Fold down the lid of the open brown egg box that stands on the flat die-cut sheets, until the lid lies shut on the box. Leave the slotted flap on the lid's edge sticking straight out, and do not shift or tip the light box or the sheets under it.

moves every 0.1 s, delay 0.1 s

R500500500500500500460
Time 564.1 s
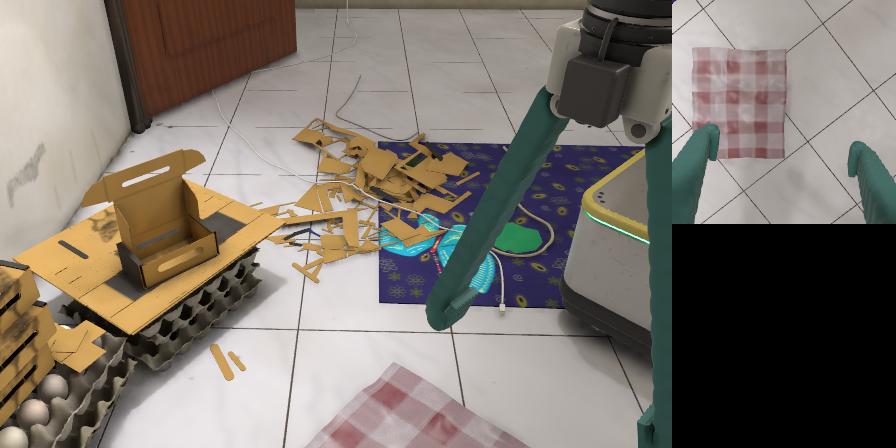C535 R545609346500600500568500427190e606401399

R497500505500500500460
R491499512499500501460
R483498521498500502460
R476498530497500502460
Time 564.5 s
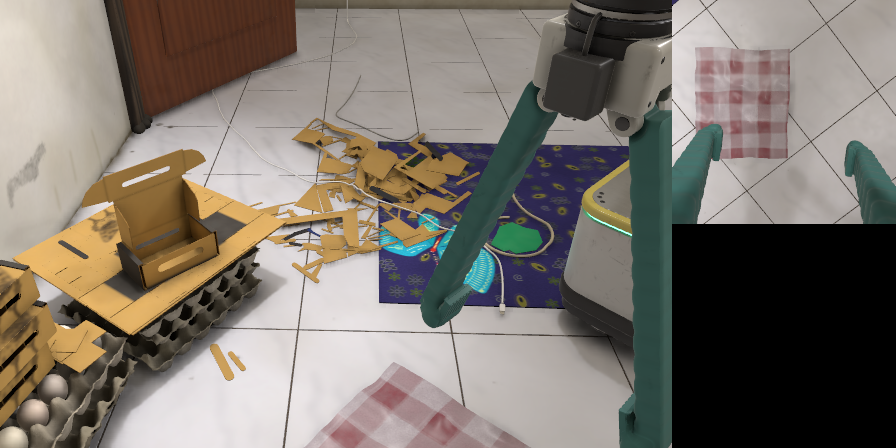C535 R542608349499600499568500427177e605401400

R470499538497501502460
R467498542497501502460
R465497543498500503460
R465498544498500504460
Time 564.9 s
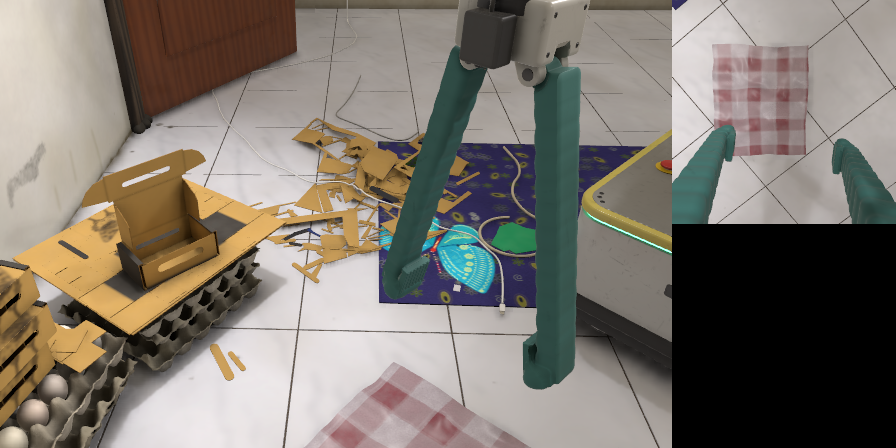C535 R529607365497600494568497426141e599399412

R465498544498501504460
R466498544498501504460
R465498544498501504460
R465498544498500503460
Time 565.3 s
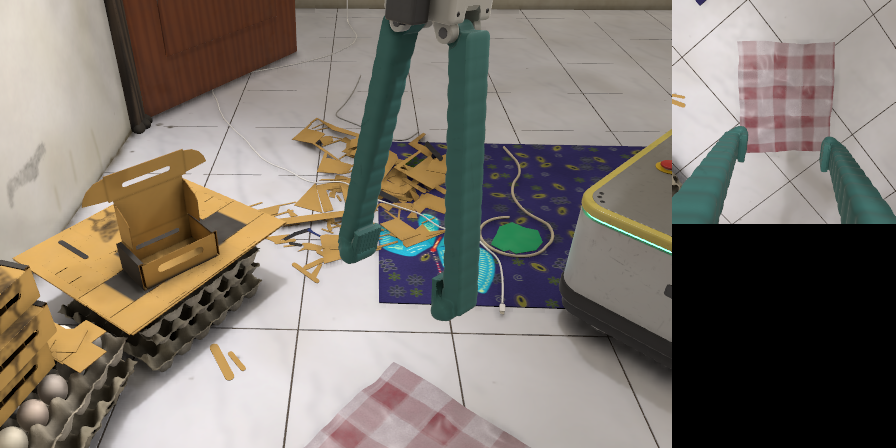C535 R515606383493599489567497426105e593398426

R465499544498500503460
R465499543498501504460
R466499544498501504460
R466499544498501504460
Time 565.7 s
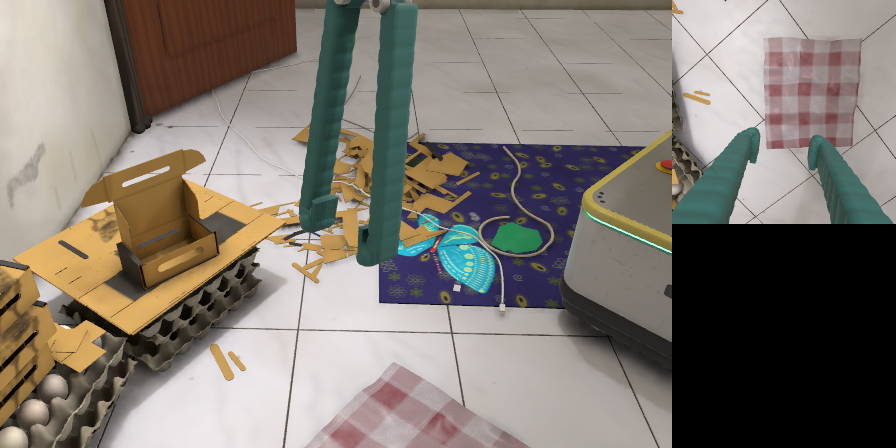C535 R500606401490598485567495426069e586398439

R466500544498500504460
R465500543498500504460
R465501544498501503460
R465500544498501503462
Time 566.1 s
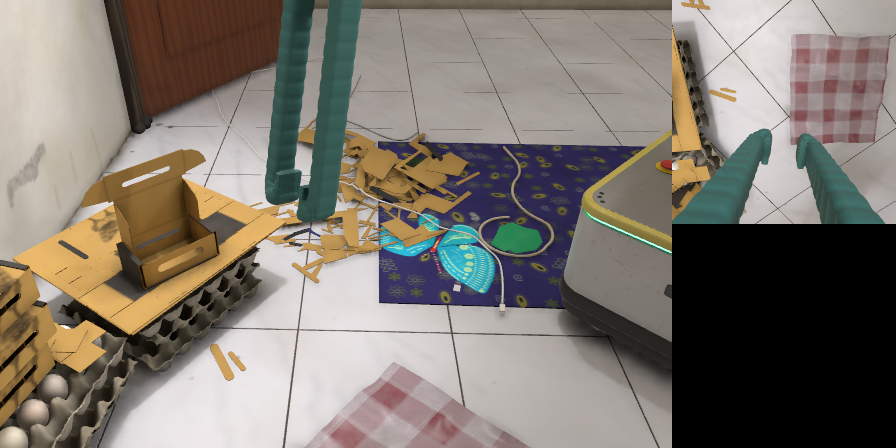C535 R485605419486597480567495426033e579401453

R465500544498501504500
R466501543498501504500
R466502543498501504500
R465501543498501504500
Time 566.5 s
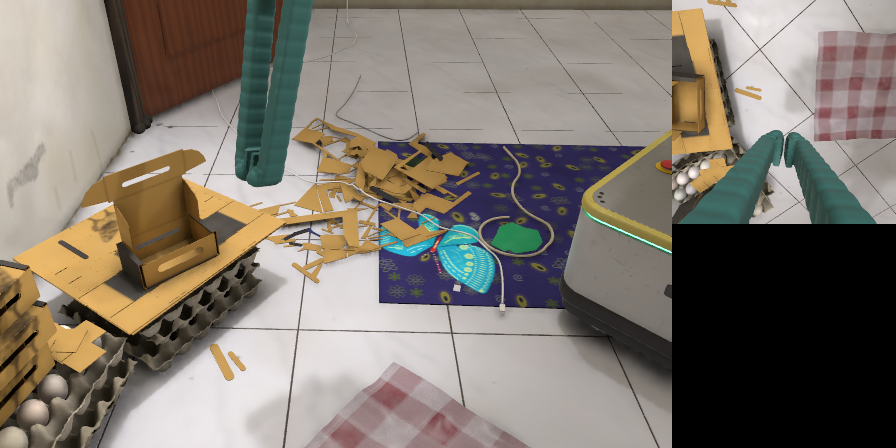C535 R470606437483596476567494426000e573405467

R465501544497501504500
R465502544497501504500
R465502544497501504500
R465503543498501504500
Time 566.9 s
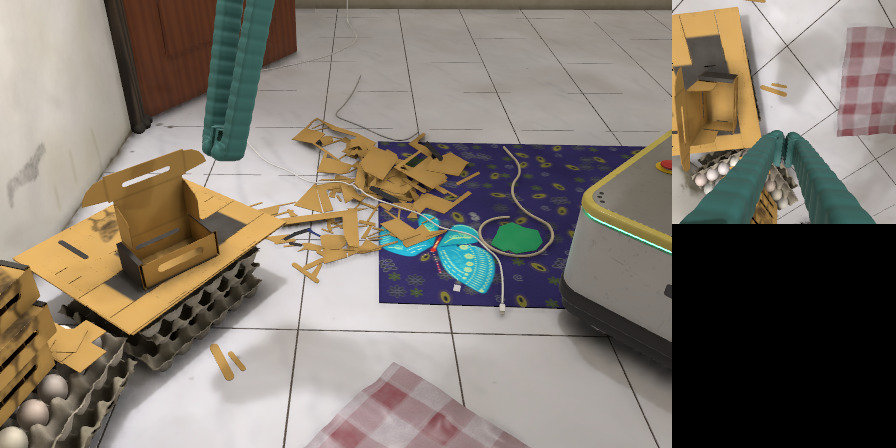C535 R455606455479594472566493426000e566411480

R465503543498501504500
R466504543497501504500
R465504544497501504500
R465505543497501504500
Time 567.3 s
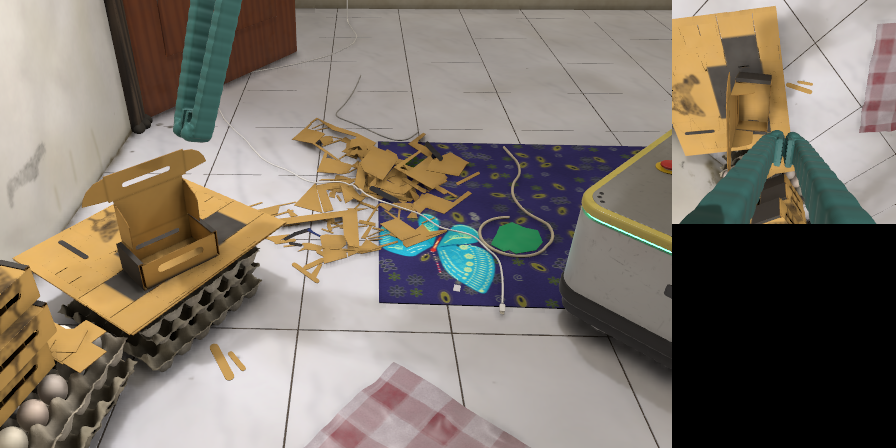C535 R440607474476592468566491426000e560420493

R465505543497501504500
R465506543497501505500
R466506542497501505500
R469507539498501504500
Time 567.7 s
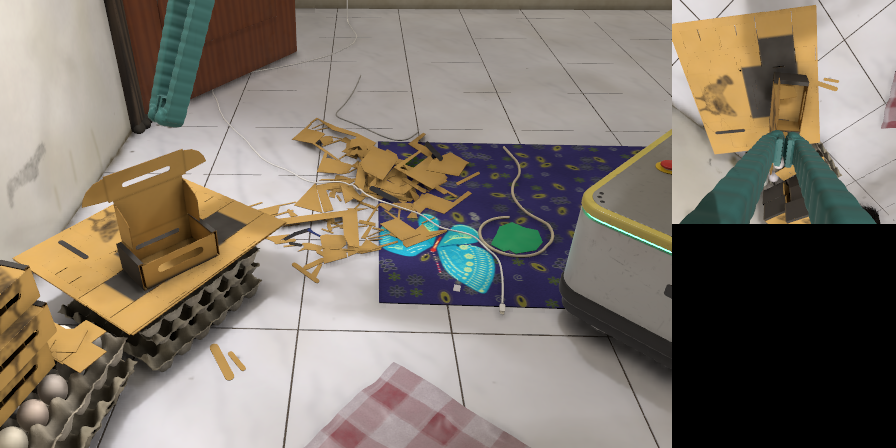C535 R425609491472589464566490426000e553432507

R474507532498501504500
R480504524
R488502514499501503500
hold
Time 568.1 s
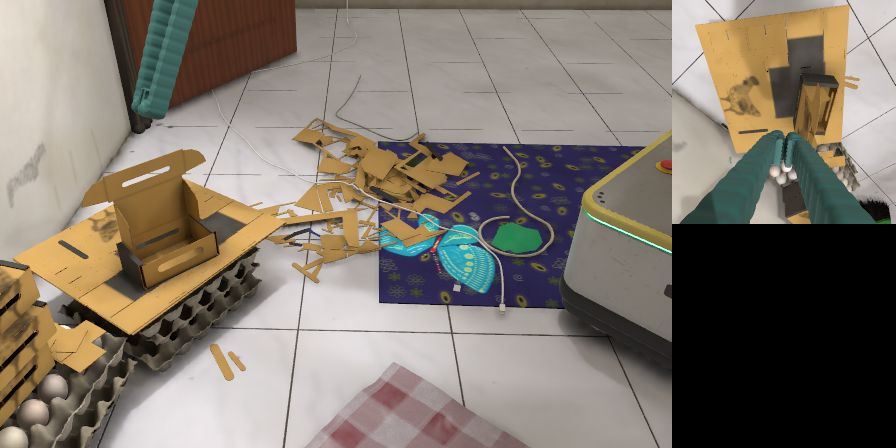C535 R415612504470587461567490426000e548443517

R500500502
hold
hold
R498509496
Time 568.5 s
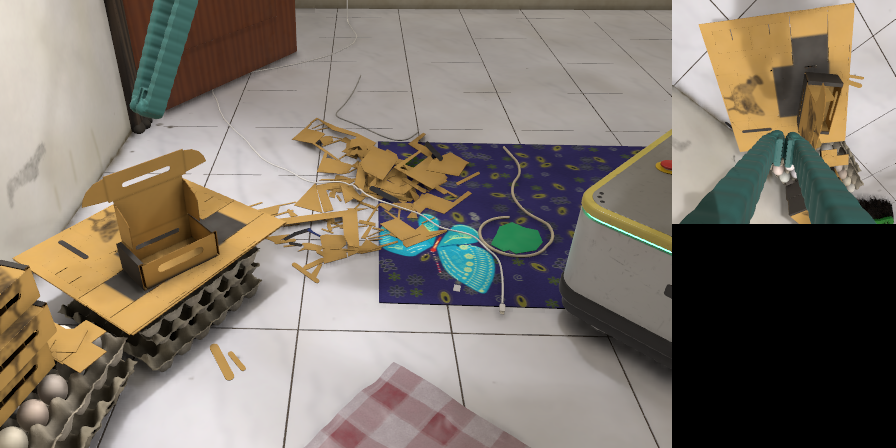C535 R415612505468587461566491426000e548443518

R496519491
R494532486
R492537483
R491542481
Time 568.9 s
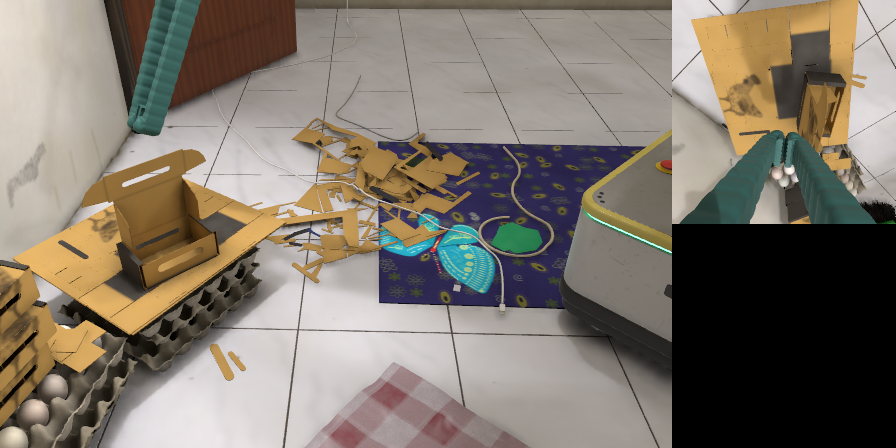C535 R413621501469587461566491426000e545448516

R491538482
R492531485
R494525487
R498517487
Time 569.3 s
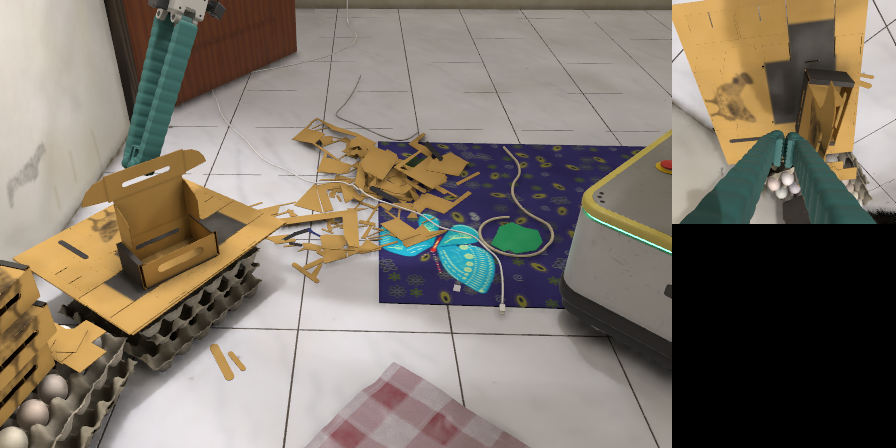C535 R409636493469587461566491426000e538459513

R502513488
R505508489501501502500
R508506490502500502500
R510504490503500503500
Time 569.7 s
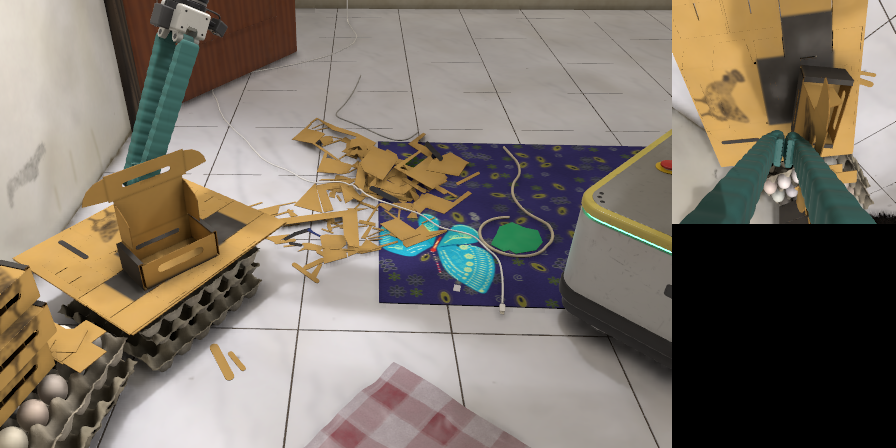C535 R410641488467587462566492425000e536461510

R510506490503500503500
R509507490503500503500
R509509490504500503500
R509511490504500503500
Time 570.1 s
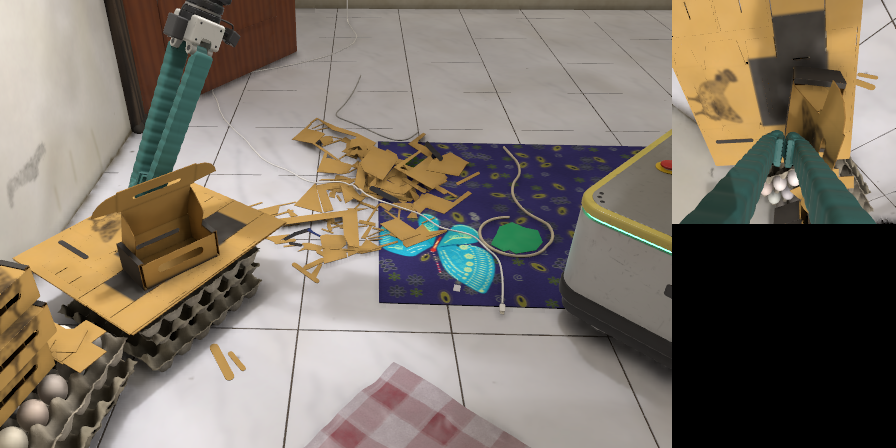C535 R414644484463586466566499425000e538457506

R509512491505500504500
R508514492505500504500
R507514492506500503500
R506515494506500503500
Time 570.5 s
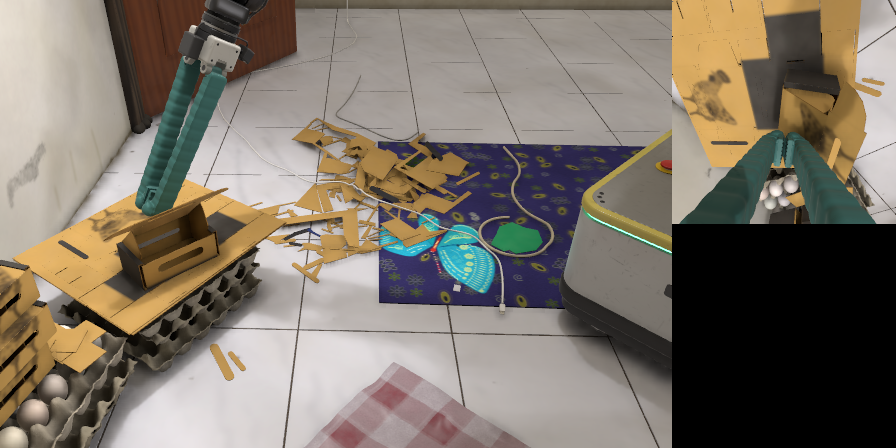C535 R417649481458586472566507425000e538455500

R504514495507500504500
R504512497506500503500
R503509499505501502500
R502507500504501501500
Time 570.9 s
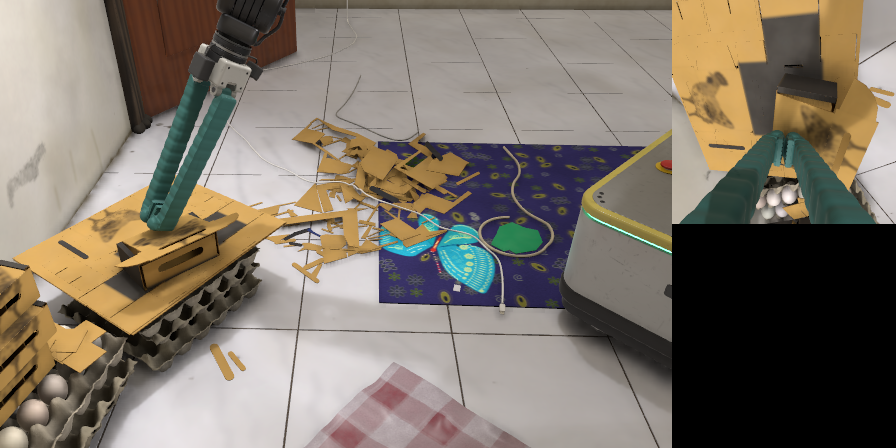C535 R418655479454586479565517426000e537455494

R501505500
R501502500502500500500
R501502500
R500502499501500501500
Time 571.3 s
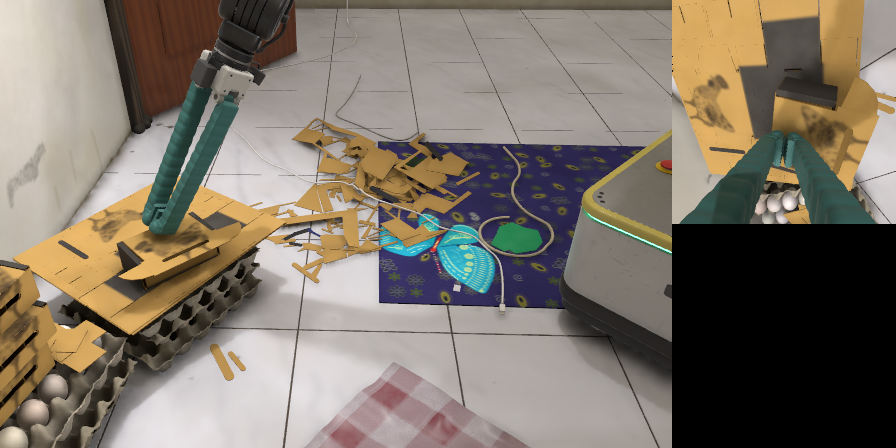C535 R418656479454587482565520427000e536455492

hold
R501499500
R501496500
R501490500
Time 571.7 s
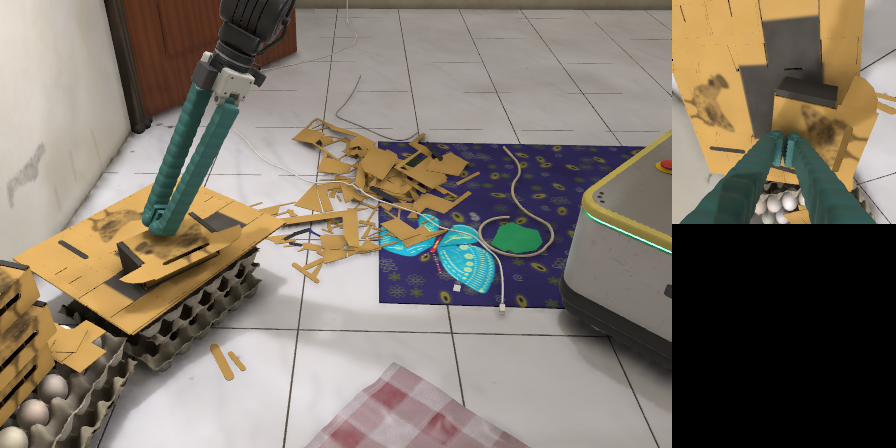C535 R418656479453587483565521427000e536455491

R501487500
R500490500
R501497500
hold
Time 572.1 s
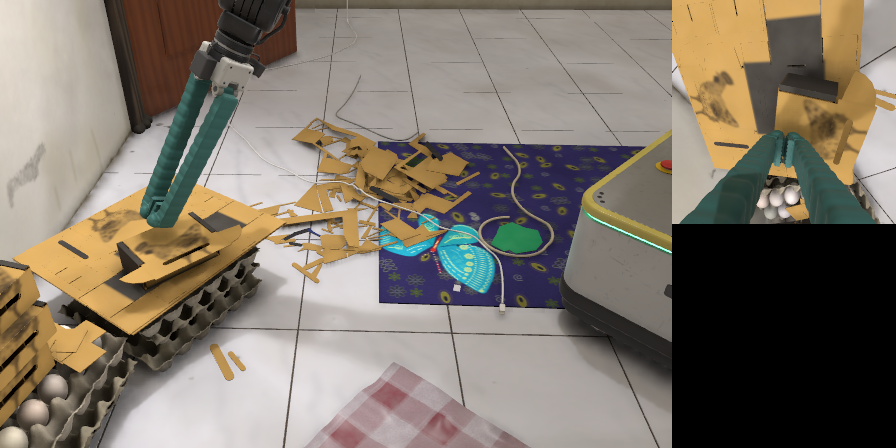C535 R418652479453587483565521427000e538452491

hold
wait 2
R501490500500500500540
R502478500500500500540
R506464500500500500540
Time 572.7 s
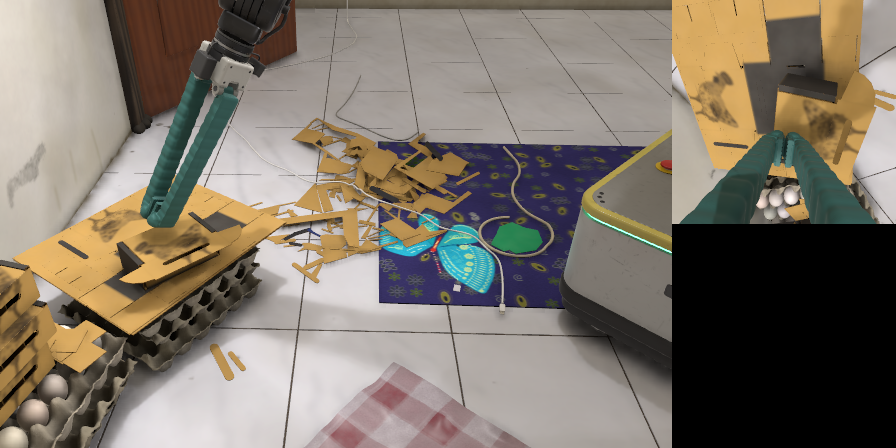C535 R419651479453587483565521427000e538451491

R512459500500500500540
R518454500500500500540
R524456500500500499540
R528459499500500499540
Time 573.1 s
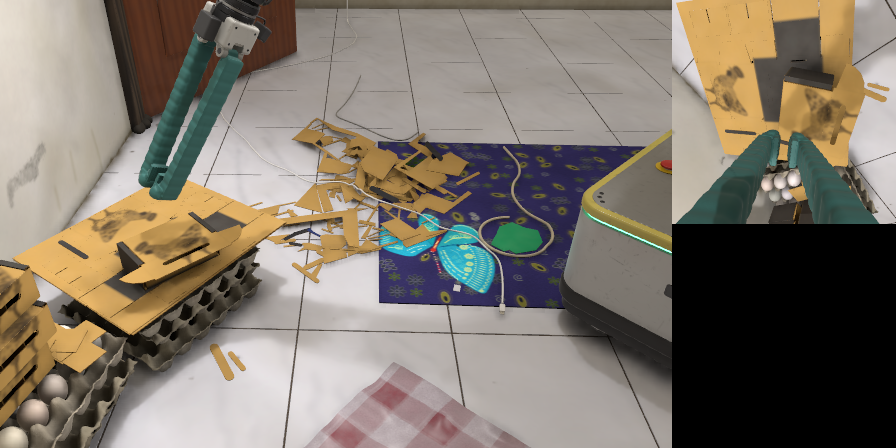C535 R422634479452586483564521426016e547437490

R530466499500499499540
R526476499500499499540
R520484499500500499540
R512494499500500499538
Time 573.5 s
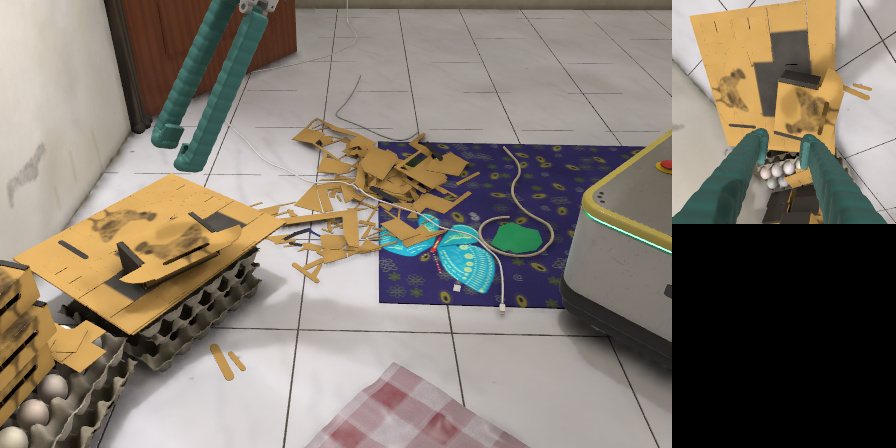C535 R433619479452586484564522427052e557422490

R505498500
hold
hold
hold
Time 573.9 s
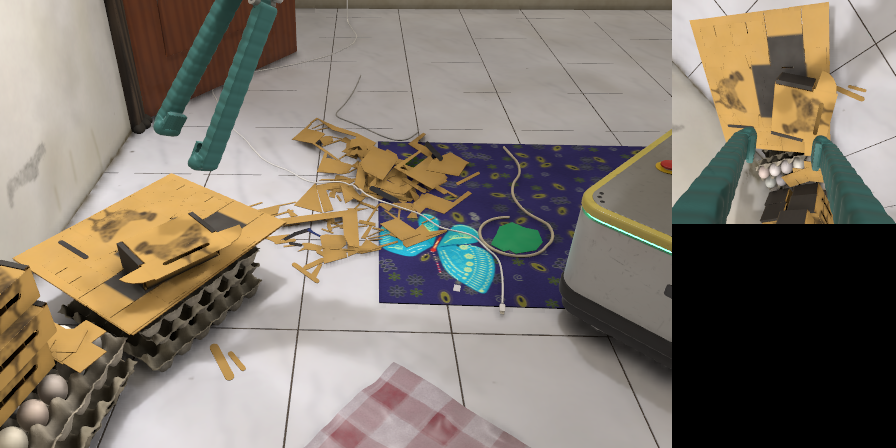C535 R436617479453587484564521427088e559420489

hold
hold
R502501500
hold
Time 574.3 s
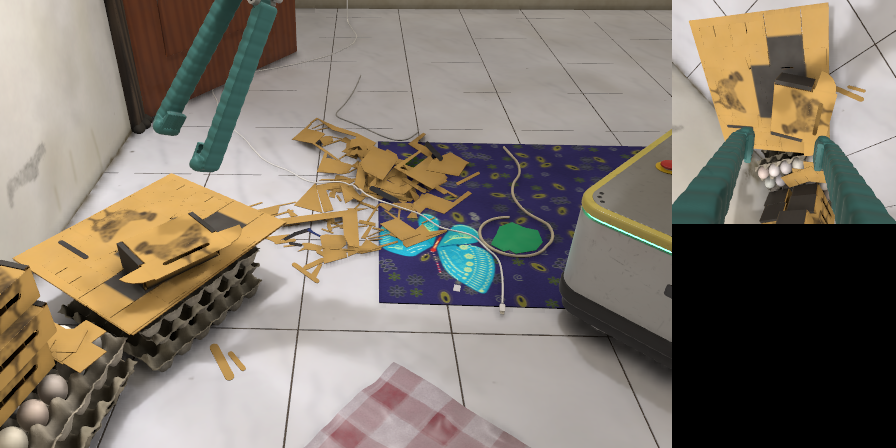C535 R436617479453587484565521427090e559420489

hold
hold
R497509499499500500460
R493519498499500500460
R488529497500500500460
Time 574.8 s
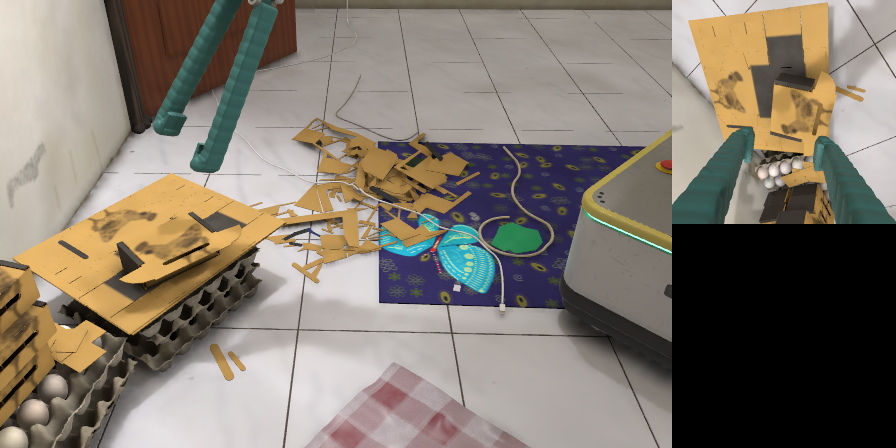C535 R436618479453587483565521427090e559421490

R484531497
R483535496
R481533496500500501460
R481533496500500501460
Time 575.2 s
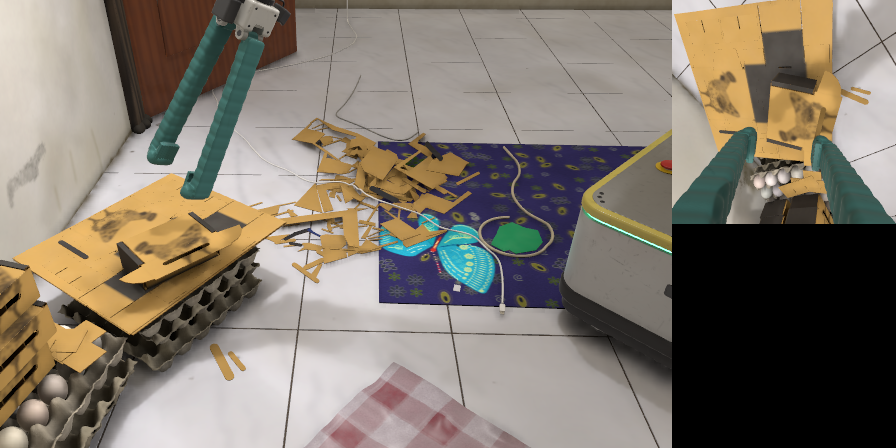C535 R430632477454587483565520427079e550432489

R481534497500500502460
R485531497500500502460
R489527498500501501460
R492521499500501501460
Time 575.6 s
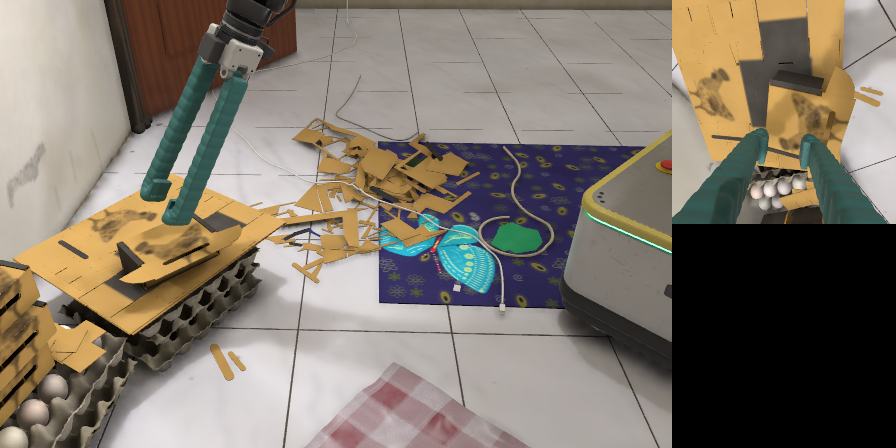C535 R423646475454587483565520427044e541445488

R495519499500500501465
R497513499
R498511500
R499507500
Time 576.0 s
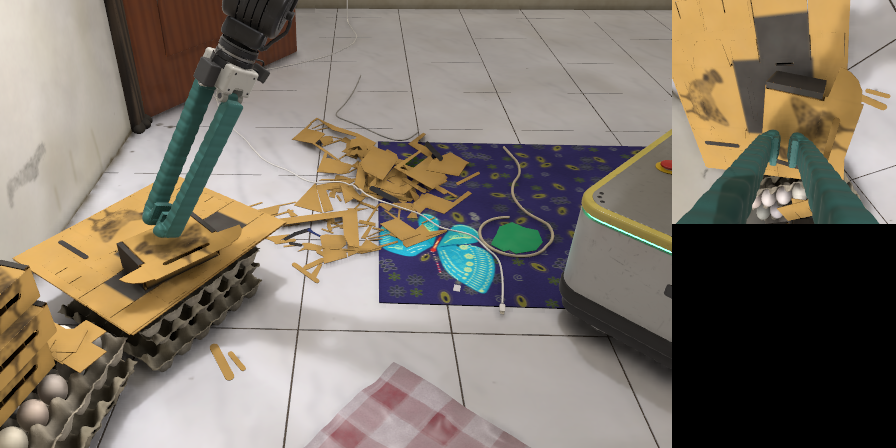C535 R421654475453587483565521427008e537452488

R500505500
R500503500
R500503500
R500502500
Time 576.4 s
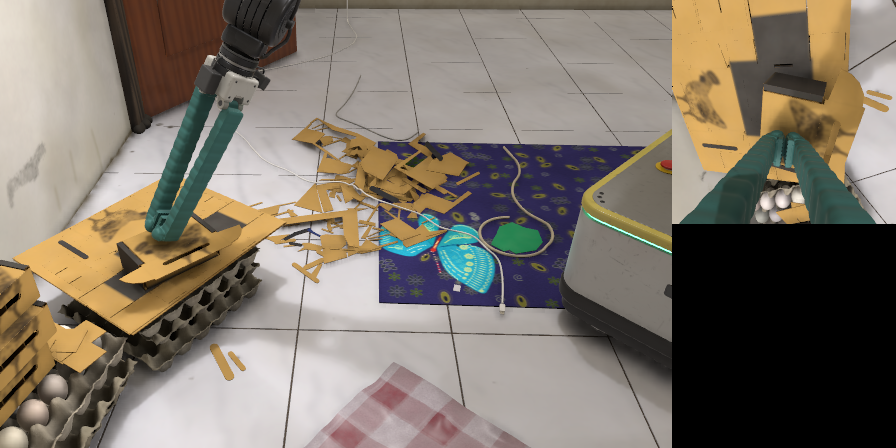C535 R421657475453587483565521427000e536454488

R500501500
R500500500
R500497500
R500491500
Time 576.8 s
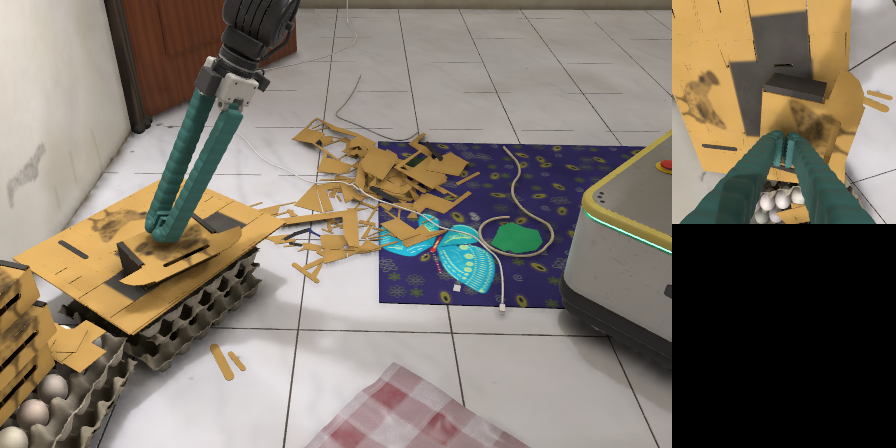C535 R421657475453587483565521427000e536455488

R500487500
R501490500
hold
hold
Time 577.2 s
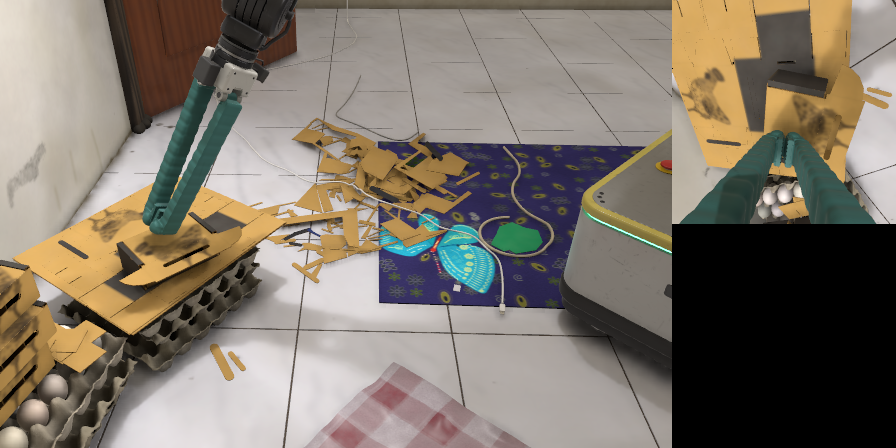C535 R420653475453587483565521427000e538451488

hold
hold
R501490500500500500540
R502478500500500500540
R506464500500500500540
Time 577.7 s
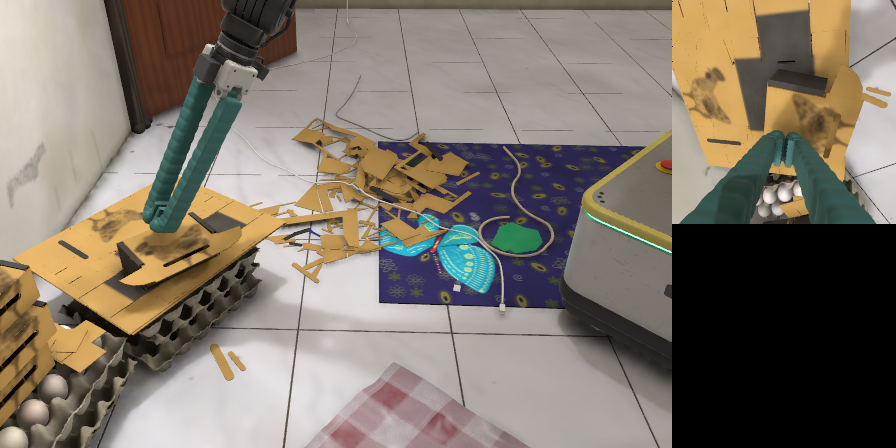C535 R420650475453587483565521427000e538450488

R512459500500500500540
R518454501500500500540
R525456500500500499540
R529460500500500499540
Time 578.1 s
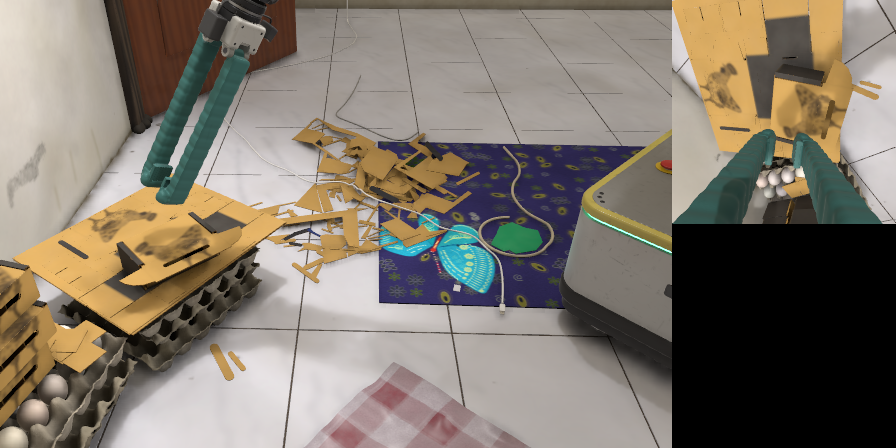C535 R426633475452586484564522427031e547436487

R530466500500500499540
R526476500499500499540
R520484499499499499537
R512495500
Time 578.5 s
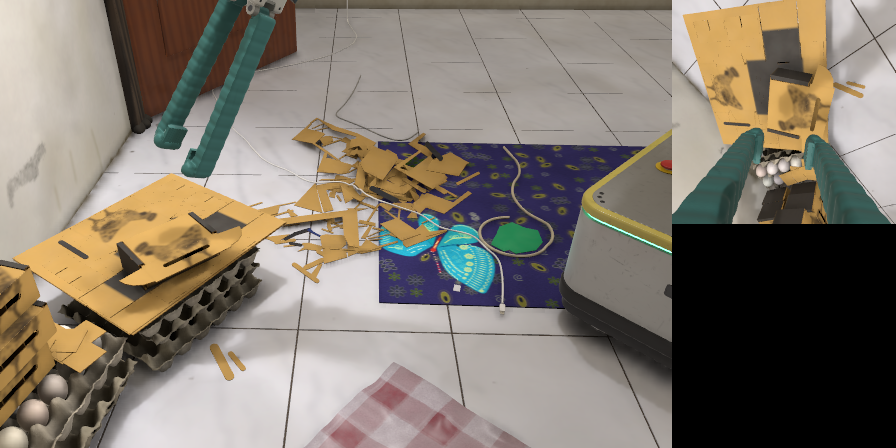C535 R436619475452586484564521426067e558421487

R505498500
hold
R502501500500500500500
hold
